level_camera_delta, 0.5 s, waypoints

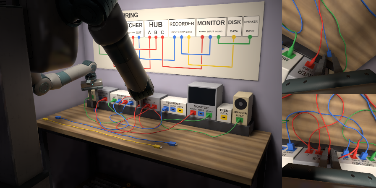R -18 430 1474, 12 97 23, -84 -3 54, 11. L -304 473 1628, 3 97 23, -98 7 -17, 24. Base. Camera 515, -1 24 97, 100 3 0

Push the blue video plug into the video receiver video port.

R502501502501500500489 L500528501500499500504 B500500500
